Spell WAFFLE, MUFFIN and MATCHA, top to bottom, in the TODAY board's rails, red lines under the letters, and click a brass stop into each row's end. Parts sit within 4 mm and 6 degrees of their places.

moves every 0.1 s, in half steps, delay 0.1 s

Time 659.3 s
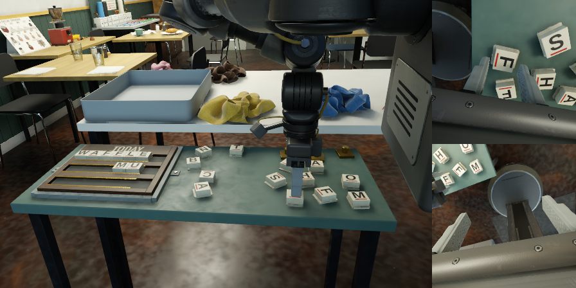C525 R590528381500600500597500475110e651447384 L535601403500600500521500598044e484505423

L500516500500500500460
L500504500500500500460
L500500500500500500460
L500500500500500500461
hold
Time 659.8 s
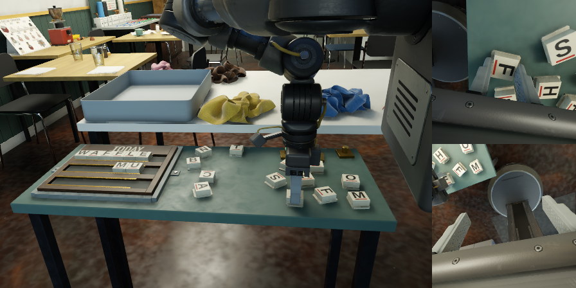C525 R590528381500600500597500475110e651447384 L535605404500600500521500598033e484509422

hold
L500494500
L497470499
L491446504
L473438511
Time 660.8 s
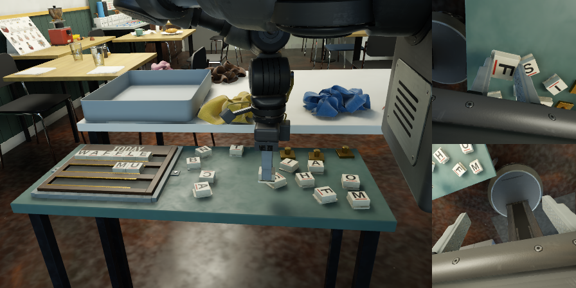C525 R590528382500600500597500475110e651447384 L514593412501600503520497598033e459498408

L375500550506498498500
L376500552507496500500
L375500550507496500500
L375500550506498501500
L375498550506498501500
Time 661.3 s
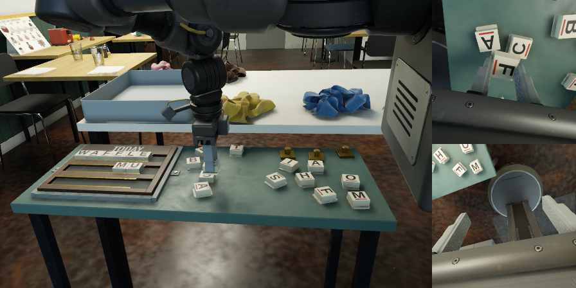C525 R590528381500600500597500475110e651447384 L486593423502600507517493598033e442498388

L374500553506496501500
L377502551507496500500
L382506547
L403512538506498501500
L428516529e499498503
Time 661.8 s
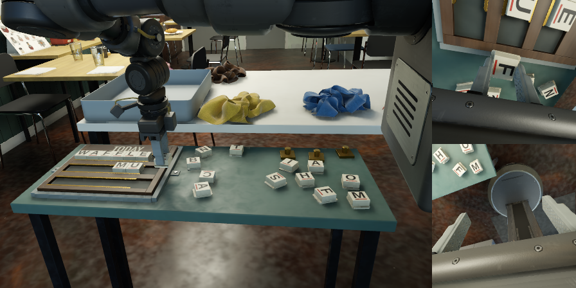C525 R590528381500600500597500475110e651447384 L456594435502599510515489598033e436499377

L463512517e503496505
L488504508
hold
hold
L500500500
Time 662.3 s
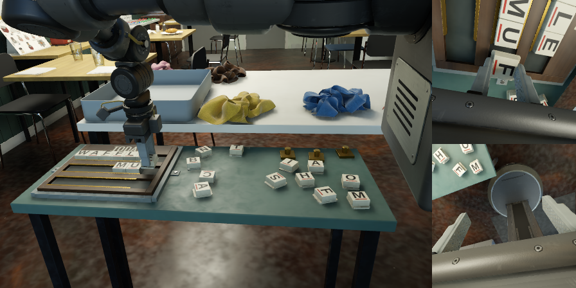C525 R590528381500600500597500475110e651447384 L449596438501599512515488598033e436499377

L500506500
L500518500
L502522499
L502518499
L502512496
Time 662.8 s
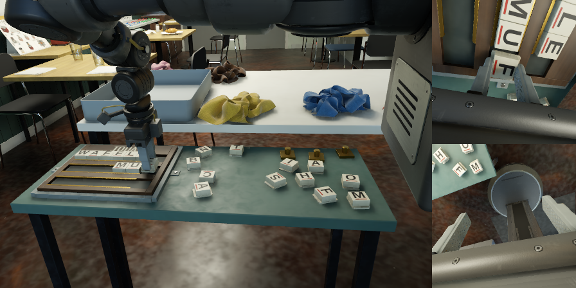C525 R590528382500600500597500475110e651447384 L449599438502599512515488598033e437499378

L500506493
L500506493494500499500
L499508498487500502500
L500510500481500503500
L499510503483500504500
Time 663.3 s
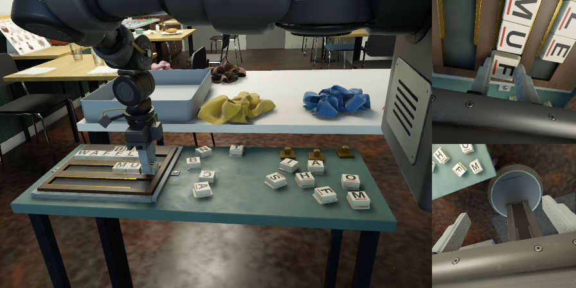C525 R590528381500600500597500475110e651447384 L449602438501600506515493599033e438500381

L489504505489500502500
L468502507
L452502508
L448500508
L458500506
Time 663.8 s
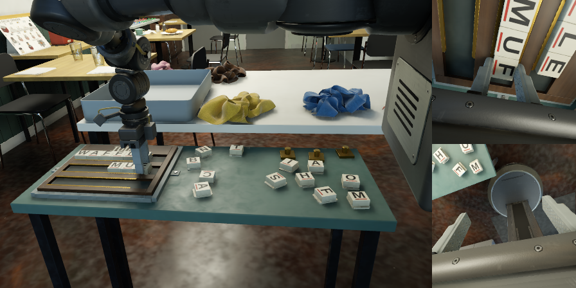C525 R590528381500600500597500475110e651447384 L443602439500600500515500599033e442500387

hold
hold
hold
L500500500500500500511
hold
hold
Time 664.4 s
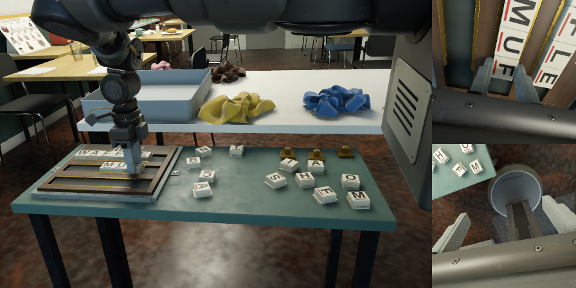C525 R590528381500600500597500475110e651447384 L439602439500600500515500599043e442501387

hold
R504500499 L502496499
R519500497500504500500e518488491 L503476498
R540500492500510500500e537474480 L509458496
R569498485500518500500e563458465 L529460493500506500500
R589498479500522500500e583468466 L554476483500516500500
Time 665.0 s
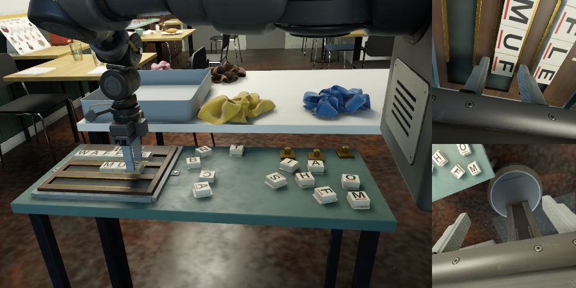C525 R593529381500600500596500472110e654444382 L439599439500600500515500599044e441499385

R601500478500524500500e598486471 L584492475500526500500
R600500481498524501500e600502474 L608498467500534500500
R584500485498522501500e583504476 L624500463500538500500
R560500489500516500500e559502480 L629498462500540500500
R532500493 L630500461499542498500e521494534
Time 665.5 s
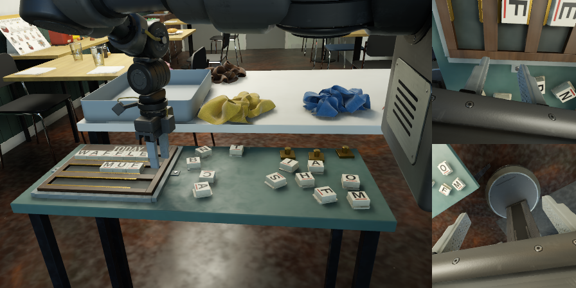C525 R615528377499600500589501454110e676441375 L460596433499600500536500593044e439498383

R512500497499504498500 L629502459499542498500e528494546
L629502459499540498500e538494557
L629500459499540498500
L630498461499540498500
L629498459499540498500
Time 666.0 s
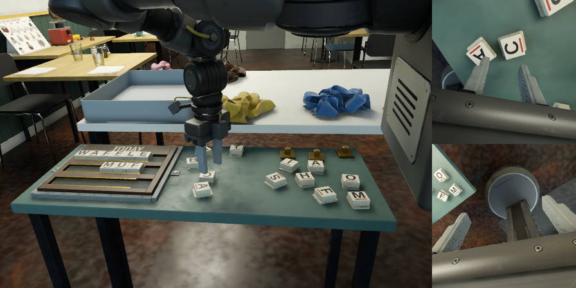C525 R620528376500600500587500450110e680441373 L492596423500600500566500575044e447497395

L629500459500540500500e590500589
L629500459500542500500
L629500462500540500500
L630500461499540498500
L628504461499540498500
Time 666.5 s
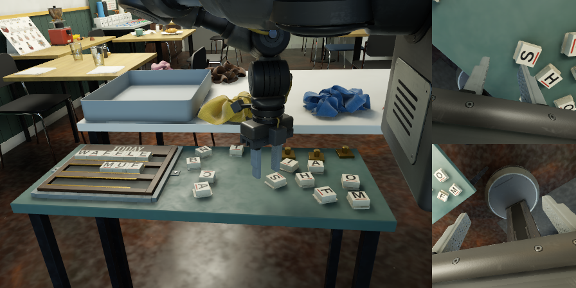C525 R620528376500600500587500450110e680441373 L524596414500600501587500549044e471498416

L620510463499538498500e640514555
L599518468500530500500
L572522478500522500500
L540516488500512500500
L514506496499506498500
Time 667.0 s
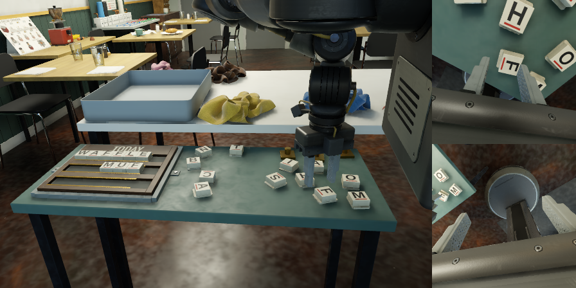C525 R620528376500600500587500450110e679441373 L550599405500600500598500522044e502502429

hold
L499500498
hold
L501512502
L501530502
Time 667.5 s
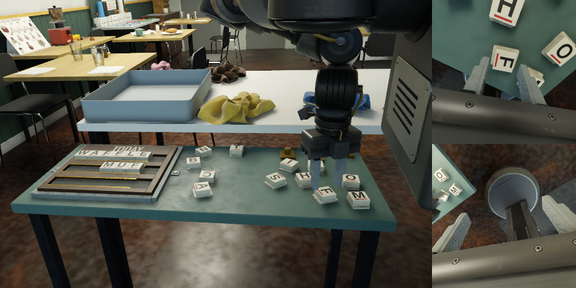C525 R620528376500600500587500450110e680441373 L552600405500600500598500519044e503503429

L498536501
L500524500
L500510500500498500460
L502502499500498500460
L500500500500500500460
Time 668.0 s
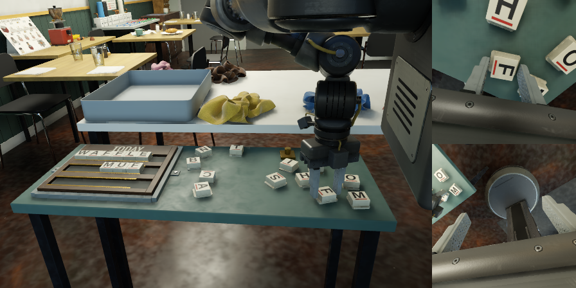C525 R620528376500600500587500450110e680441373 L552605405500600500598500520041e503508428

hold
L498484501
L496456501
L482438505502496499500
L461440509500488500500
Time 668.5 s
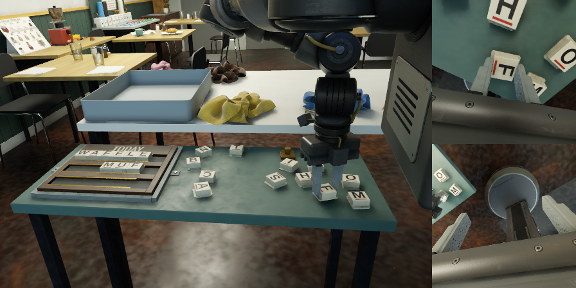C525 R620528376500600500587500450110e680441373 L552602405501600500598500520033e503506429

L432458521502476499500
L401480532501466497500e375474456
L380494539501458497500e348484438
L369500542502456496500e347490419
L368500540502454496500e357492408
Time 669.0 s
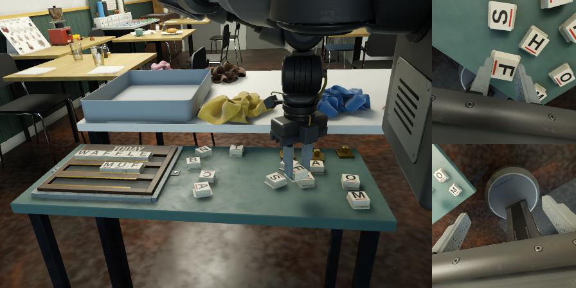C525 R620528376500600500587500450110e680441374 L531593412502600501590497544033e472497417

L370502539502454496500
L370498543503454498500
L369500542503456498500
L367500543503456498500
L369500542503454498500
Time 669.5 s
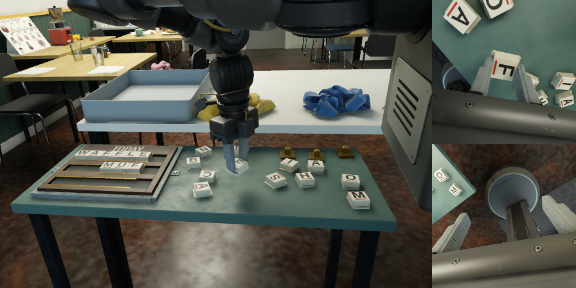C525 R620528376500600500587500450110e680441373 L501593421505600504569494572033e449497397

L369498544504454499500
L370498543506454498500
L369502544504454499500
L369506542504456499500
L385510536506462501500
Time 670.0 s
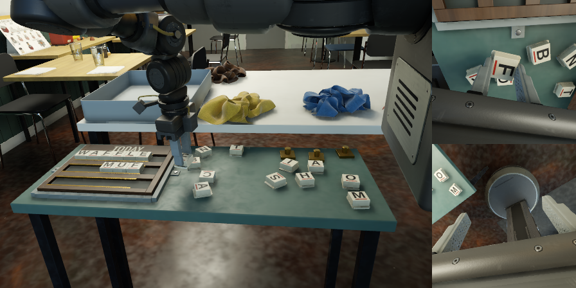C525 R620528376500600500587500450110e680441373 L469593432505600509536490593033e437498379

L409514529506468501500
L444514521503480501500
L476508511501490502500
L495502503
hold
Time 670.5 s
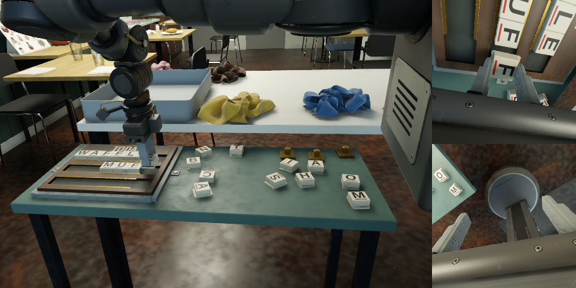C525 R619528376500600500587500450110e680441373 L449596438502599512514488598033e436499377

hold
L500512500
L500524500
L500524500e503500512
L501514497e502496506
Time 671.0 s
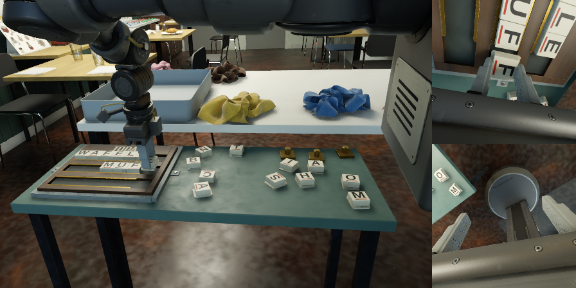C525 R620528376500600500587500450110e680441373 L449598438502599512514488598033e436500378

L499506496
L500506493497500499500
L499508496488500501500
L500510500482500502500
L500510500482500502500
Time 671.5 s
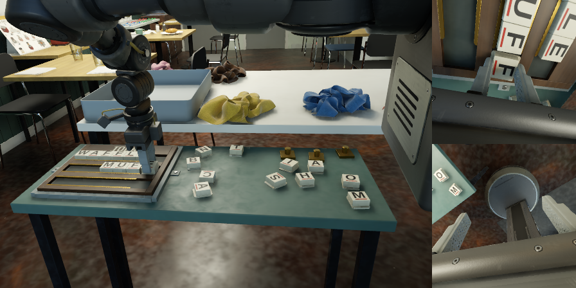C525 R620528375500600500587500450110e680441373 L449601437502600508514492599033e439499382

L495506503488500503500
L479502504494500502500
L461500507
L450500507
L452500508
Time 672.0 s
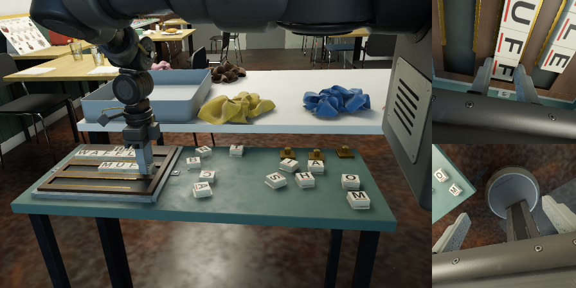C525 R620528376500600500587500450110e680441373 L445602438500600500514500599033e442500387

L470500506
L488500503
hold
hold
hold
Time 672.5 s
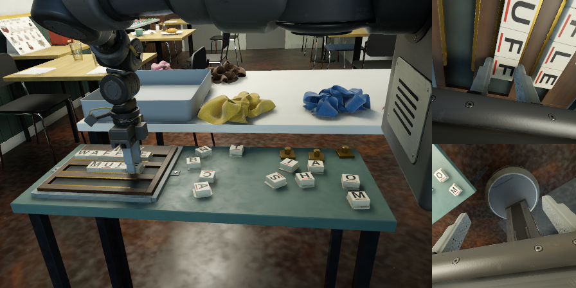C525 R620528376500600500587500450110e680441373 L439602439500600500514500599033e442500387

L500500500500500500511
hold
hold
hold
L502496499
L504476499
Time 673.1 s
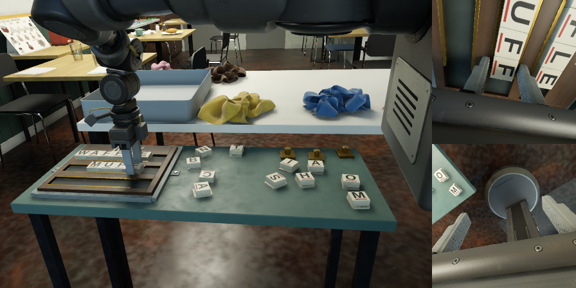C525 R620528376500600500587500450110e680441373 L439603439500600500514500599044e442500387

L510458501
L527460501500504500500
L550478500500508500500
L584492499500514500500
L609500502498518501500e517490525
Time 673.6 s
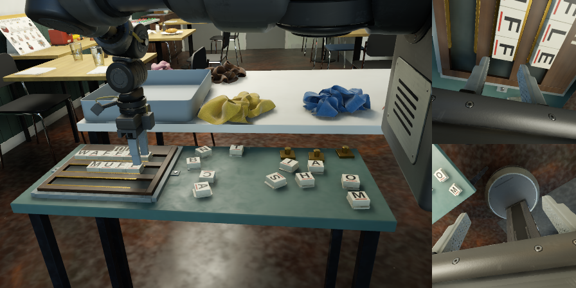C525 R620528375500600500587500450110e680441373 L446596439500600501518499598044e441498385

L624500502498522501500
L628498501500522500500
L630498500499522498500
L630500500499522498500
L628500501500522500500
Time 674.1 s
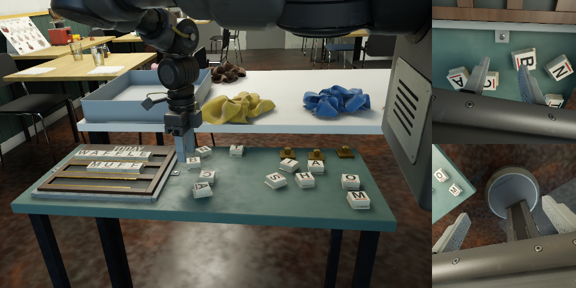C525 R620528376500600500587500450110e680441373 L476596440500600500535500594044e446497394

L630500500500520500500e559496564
L631500502500520500500e570496569
L631498502499522498500e577496569
L630500500499522498500e582502565
L628500501499522498500e589502561
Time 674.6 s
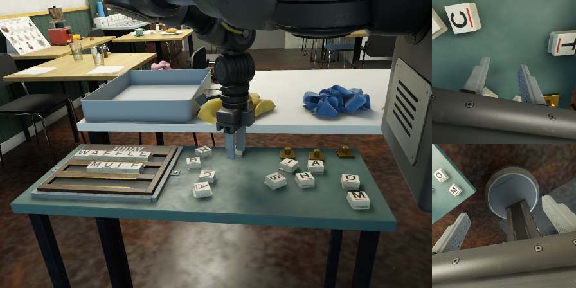C525 R620528376500600500587500450110e680441373 L508596440500600500552500586044e462497410

L628506501500522500500e597506558
L619510502500520500500e598508553
L598518499500516500500
L572520500502512499500
L539516501
